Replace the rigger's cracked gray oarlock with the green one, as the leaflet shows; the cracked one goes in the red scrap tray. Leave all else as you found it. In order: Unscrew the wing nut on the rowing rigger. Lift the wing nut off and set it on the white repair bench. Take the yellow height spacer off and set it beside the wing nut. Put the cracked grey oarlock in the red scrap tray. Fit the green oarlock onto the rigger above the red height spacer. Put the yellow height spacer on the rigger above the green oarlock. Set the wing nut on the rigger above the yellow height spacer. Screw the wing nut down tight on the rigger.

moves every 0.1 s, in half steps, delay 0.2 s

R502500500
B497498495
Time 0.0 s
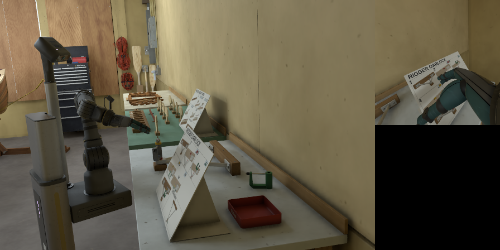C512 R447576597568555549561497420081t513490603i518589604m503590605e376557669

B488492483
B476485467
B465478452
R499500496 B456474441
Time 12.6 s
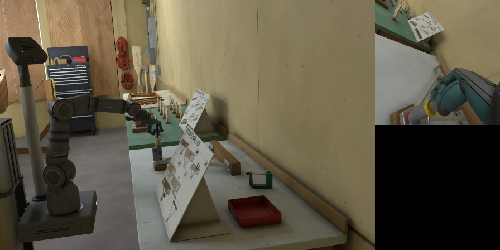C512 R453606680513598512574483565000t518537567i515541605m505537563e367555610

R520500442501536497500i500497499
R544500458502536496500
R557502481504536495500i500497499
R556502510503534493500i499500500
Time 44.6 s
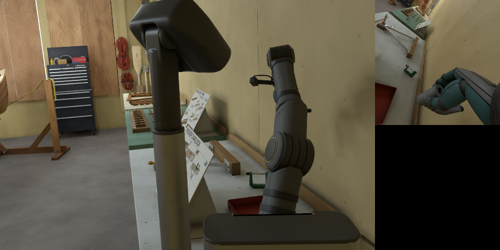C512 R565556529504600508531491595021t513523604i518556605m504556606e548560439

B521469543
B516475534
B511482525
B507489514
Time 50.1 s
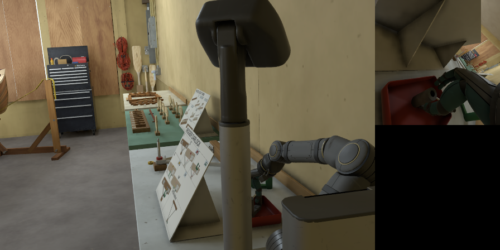C512 R541625535497599510435490576044t513511604i517568605m503568605e588569440

R547468608503570491500
R550474620506576491500
R554472622511578491500
R554470622515576490500
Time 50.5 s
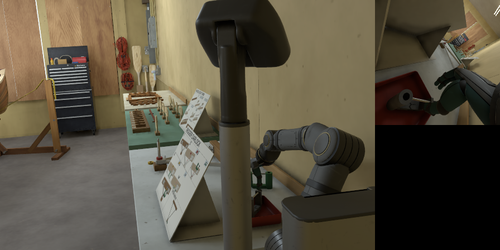C512 R547619548504599510460493592044t513511604i517568605m503568605e576561443

R555472624517578489500
R555478629518580488500e471540610
R559488634520582490500
R560496635522582490500
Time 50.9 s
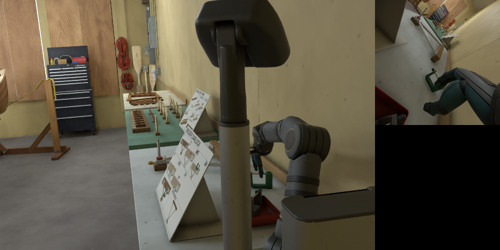C512 R556615567513599512501488599044t513511604i517568605m503568605e563560456

R557510628522578490500
R550526616522574490500
R536540584520560490500
R521548553516544492500
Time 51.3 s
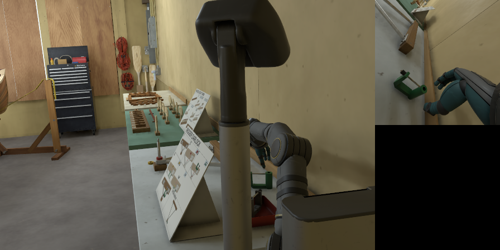C512 R567614590524596514547476585044t513511604i517568605m503568605e557576482

R509540525510526493500
R505524511507514496500
hold
hold
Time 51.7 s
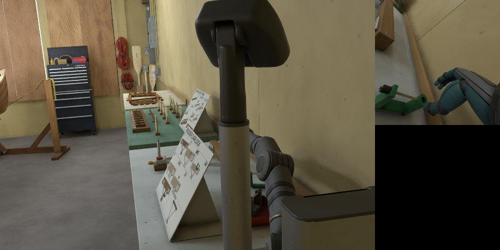C512 R570620597529594515561469573044t513511604i517568605m503568605e552586490

R500502500
hold
R502506499
R502520496498500501500
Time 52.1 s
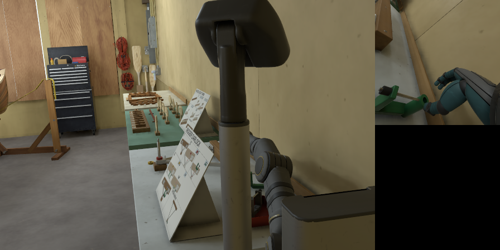C512 R570621597530594516562468572044t513511604i517568605m503568605e551587491

R502536496
R502550499
R502554499t500504500i500496500m500496500
R500550500i500498500m500498500
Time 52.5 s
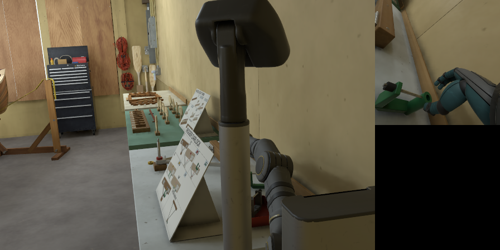C512 R570625597530594515562469572044t513511604i517568605m503568605e551587491

R500540500t500501500i500499500m500499500
Rt500502500i500499500m500499500
R502512499t500507499i500495499m500497499
Rt500501500i500499500m500499500
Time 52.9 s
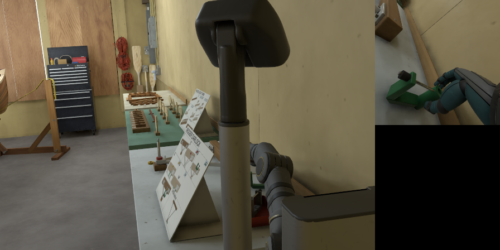C512 R570633597530594515562469572040t513514604i517566605m503566605e552588492

Rt500505500i500496500m500498500
Rt500501500m500497500
R500498500t500503500i500495500m500495500
Rt499503500i500495500m500495500
Rt499503500i500495500m500495500
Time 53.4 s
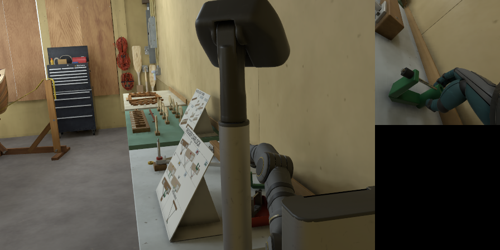C512 R570633597530594515562469572030t513518604i517560605m503561605e552588492

Rt500503500i500495500m500495500
Rt500499500i501500500m500497500
Rt500505499i500497499m500499499
Rt501510498i500494498m500498499
Rt501515497i499492498m500497499
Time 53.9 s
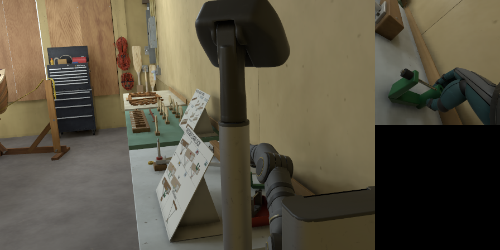C512 R570633597530594515562469572026t513519604i518557606m503557606e552588492

Rt501513497m500496499
Rt501513497i500491498m500495499
Rm500494498
hold
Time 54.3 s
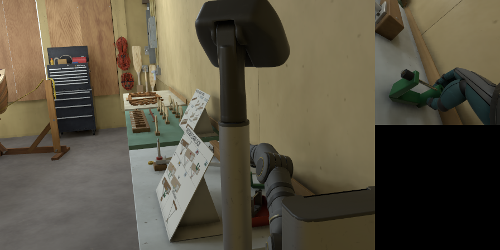C512 R570633597530594515562469572023t513522604i517556605m503557605e552588492

hold
R500480500
R500458500501498502500
R498422494502498506500
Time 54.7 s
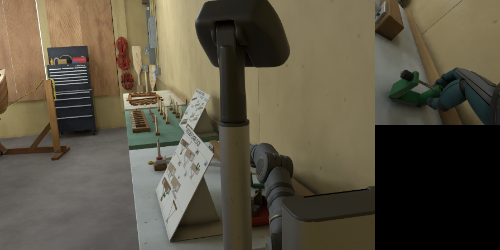C512 R570633597530594515562469572022t513521604i518556605m503557605e552588492

R495394489501498509500
R489374479502498511500
R481368467503498512500
R473368455503498512500t501514496m501497499e506450462
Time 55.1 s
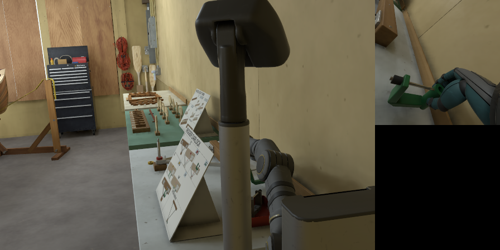C512 R570624596528595516562470572022t513521604i518555605m503556605e552585490

R467370445504498514500
R459378438502498513500
R454384430502498513500
R449392421502498513500
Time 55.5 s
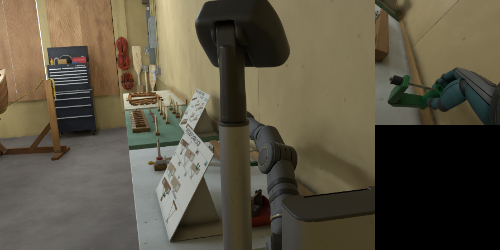C512 R566603590521596518563473572022t513522604i518555605m504556605e552578484

R445398416504498514500
R442404411504498514500
R440410408502498513500
R436416406502498513500
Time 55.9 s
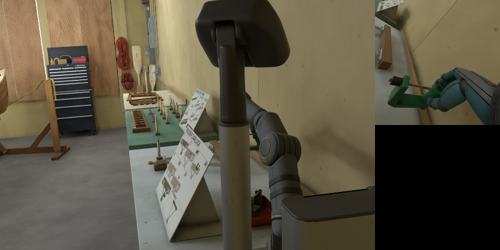C512 R556583577513597520565476573022t513522604i518555605m504556605e551566472

R436420403502498513500
R434424400502498513500
R433428398502498513500
R434436402502498513500
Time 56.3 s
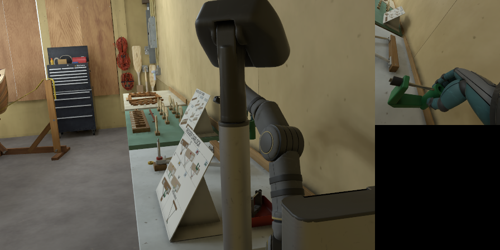C512 R547571564506597522565479573022t513522604i518555605m504556605e549561463

R439444411503498512500
R450456427501500509500
R465470446500500507500
R479482468
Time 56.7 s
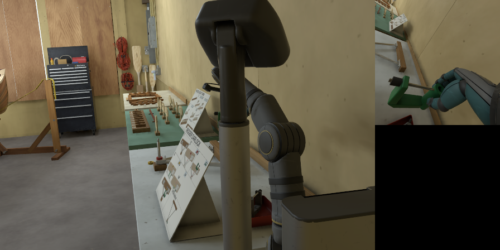C512 R536560548499597524566483573022t513522604i518555605m504556605e546556451

hold
hold
hold
Rt503513496
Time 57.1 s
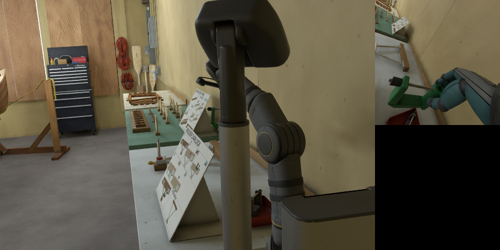C512 R531556541496597524566485573022t513522604i518555605m504556605e545556447

hold
B499501499
B498506494
B496513488
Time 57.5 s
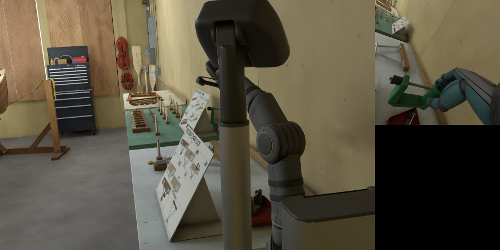C512 R531556541496597524566485573022t514522604i518555605m504556605e545556447

B493520481
B490526475
B488532469
B487538463
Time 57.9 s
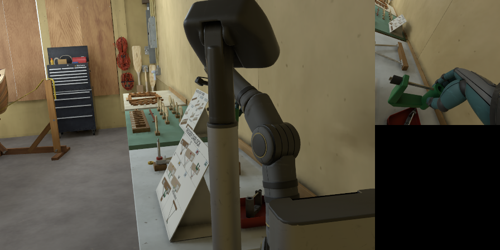C512 R531556538497597524569485571021t514522604i518555605m504556605e541556445

B485544457
B484549452
B482554448
B481558444
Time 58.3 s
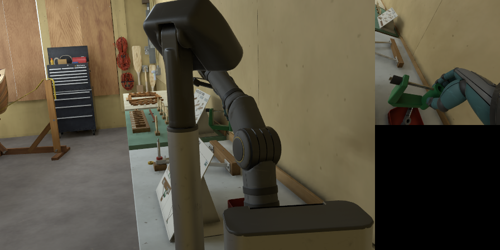C512 R528556532500597524577485562021t514522604i518555605m504556605e529556438

B480562440
B479565437
B478567435
Rt500513497 B478569434
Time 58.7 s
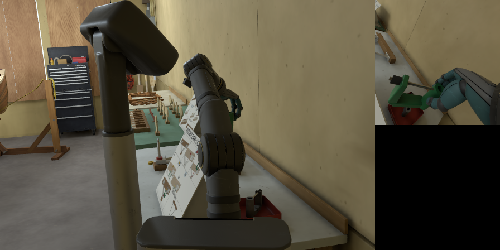C512 R523556521504597523587485546021t514522604i518555605m504556605e504556429

B478571432
B478571432
B478571432
B478570433
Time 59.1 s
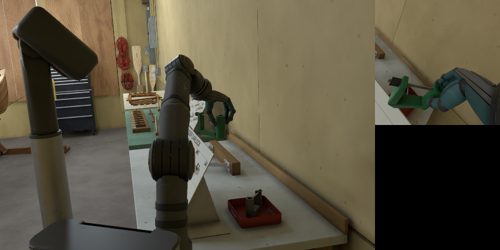C512 R516556513509597522594485530022t513522604i518555605m504556605e484556425

B478568434
B479566436
B480563439
B481559442
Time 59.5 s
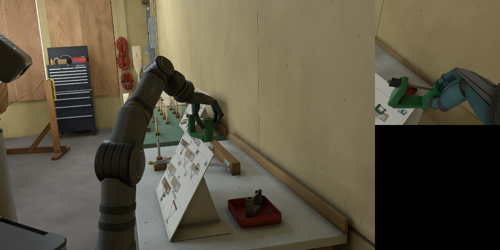C512 R507556505513597520598485511022t513522604i518555605m504556605e458556425

B482555446
B483551451
B484546456
Rt502513496i499491497 B486540461
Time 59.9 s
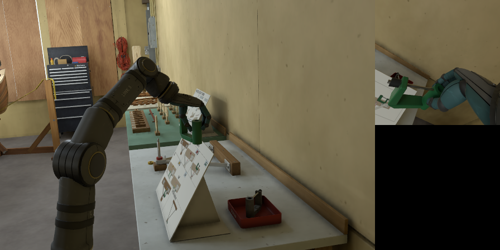C512 R498556500516597518599485494021t513522604i518555605m504556605e436556430

B488534466
B490528472
B492522479
B495515486
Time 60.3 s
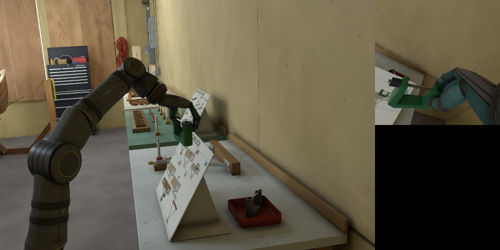C512 R491556497518597516597485483021t513522604i518555605m504556605e419556436

B497509492
B499504496
B501505497
B504511495
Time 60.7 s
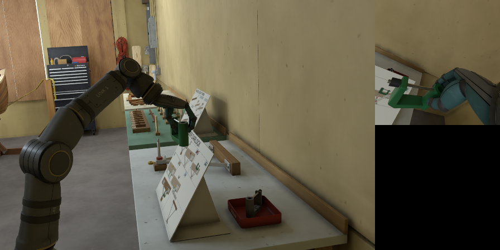C512 R489556497519597515597485480021t513522604i518555605m504556605e416556438

B506518491
B508525488
B510531485
B513537482
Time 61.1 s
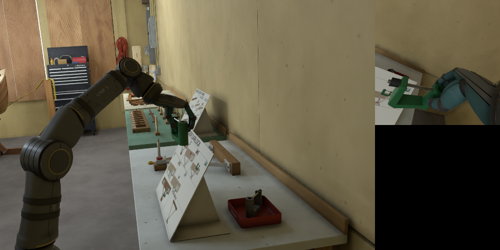C512 R489556501519597515596485477021t513522604i518555605m504556605e414556444

B514542479
B516547476
B518552474
B519557472
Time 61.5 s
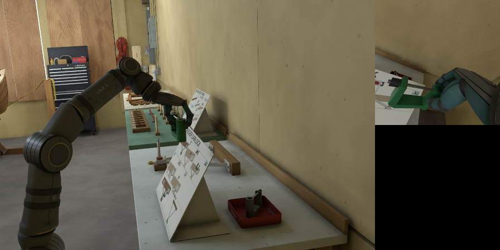C512 R488556511519597514595485473021t513522604i518555605m504556605e410556455

B520560470
B522563469
Rt503514497m500497500 B523566467
B524568466
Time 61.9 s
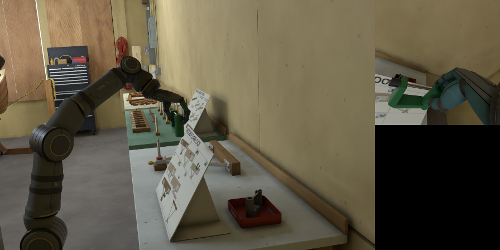C512 R486556527521597512592485465021t513522604i518555605m504556605e405556477

B524569465
B525570465
B525571465
B524570465
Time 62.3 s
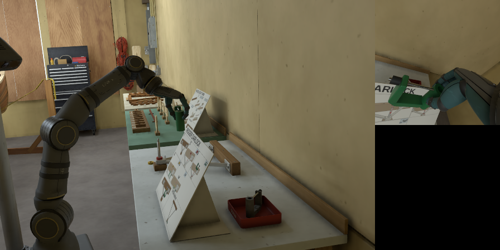C512 R487556546522597510588485455021t514522604i518555605m504556605e401556505

B524569466
B523567466
B523565467
B522563469
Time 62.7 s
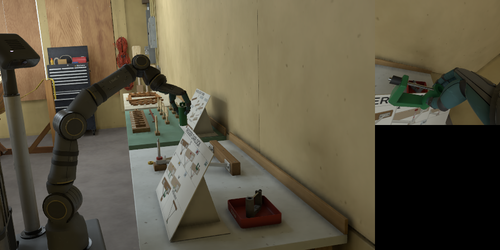C512 R489556566523597508583485447021t514522605i518555605m504556605e399556534

B520559471
B519555472
B517551474
B516546477
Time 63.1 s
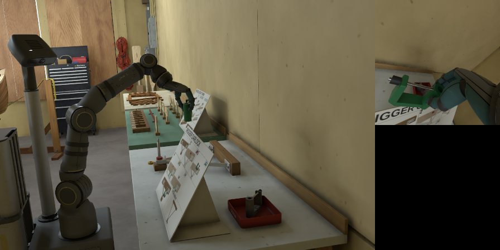C512 R494556585523597505577485439021t514522605i518555605m504556605e401556565

Rt501514496 B514541480
B512535483
B509529486
B507523488
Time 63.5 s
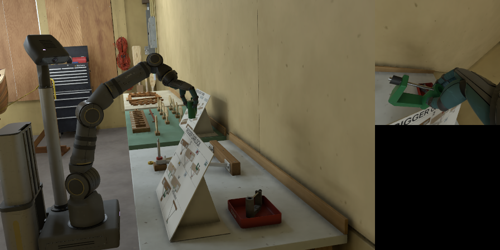C512 R497556595523597504574485434021t514522604i518555605m504556605e404556579

B505517491
B503511495
hold
hold
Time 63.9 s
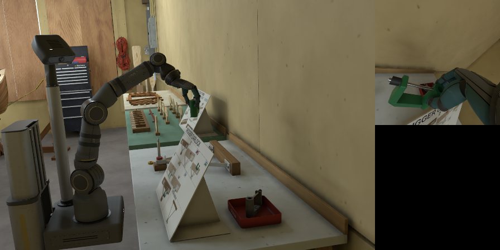C512 R499556601524597503572485432021t514522604i518555605m504556605e405556588

hold
hold
R499500503500498500500
R494500512497486502500
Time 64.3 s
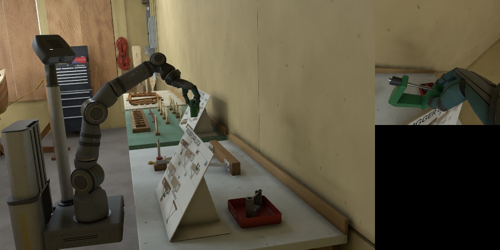C512 R499556601524597503572485432021t514522604i518555605m504556605e405556589

R484498526493472505500
R471498547489452505500
R463498562487436506500
R458500573487426509500
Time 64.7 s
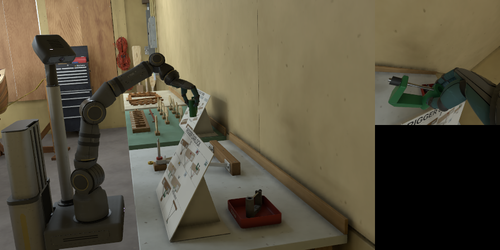C512 R497556604521598503580484442021t514522604i518555605m504556605e402555590

R458502576487422509500
R456504577487420509500
R454504578488420511500
R454504578490418510500
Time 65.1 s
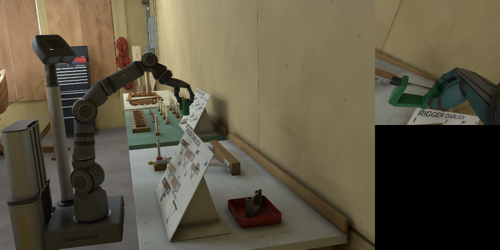C512 R490557617515599503597486481021t514522604i518555605m504556605e394554592

R456506577492418510500t500513496i499492498
R456508577492418510500
R456510577494418509500
R456512577495418511500
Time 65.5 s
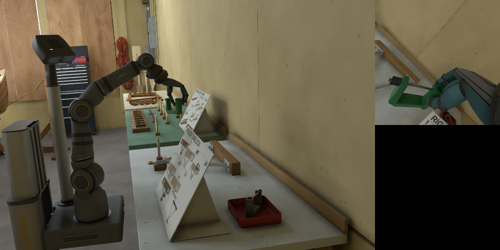C512 R483558628509600503597490521021t513522604i518555605m504556605e392554592

R456514577497418509500
R458516576500418510500
R458518576500418510500
R458522576501418512500
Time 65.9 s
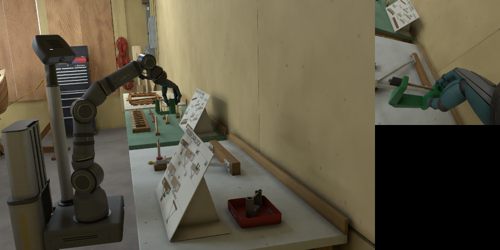C512 R475560642502600503575497566021t513522604i517556605m504557606e396554591

R456526574502418510500
R458530573505418511500
R460534572507420510500
R460540569508420512500
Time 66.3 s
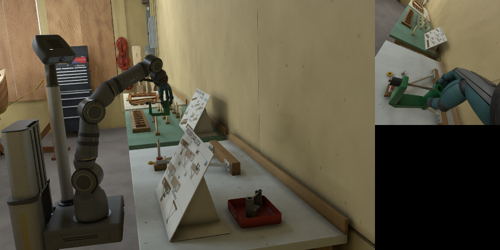C512 R467564654495600503538500593021t513522604i517556605m504557606e404555592

R462546568508420512500
R463552562510418510500
R467558557511418509500
R471566549512420511500
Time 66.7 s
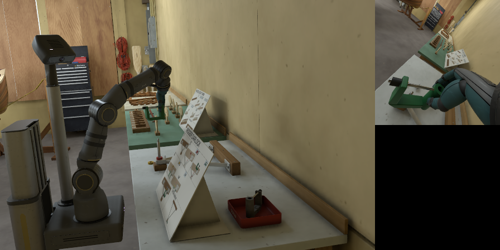C512 R461571666488599503493496600021t513522604i517556605m504557606e416559594

R478574542512420511500
R484576530514426510500
R489574520514432510500
R494562509513448508500
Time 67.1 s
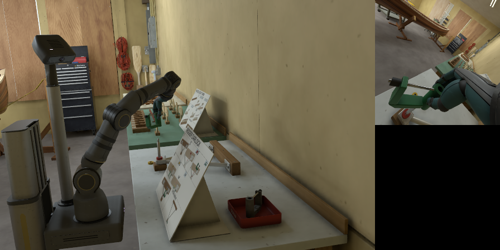C512 R457581673482598503456490589021t513522604i517556605m504557606e425564598

R496548505509462506500
R498528501
hold
hold
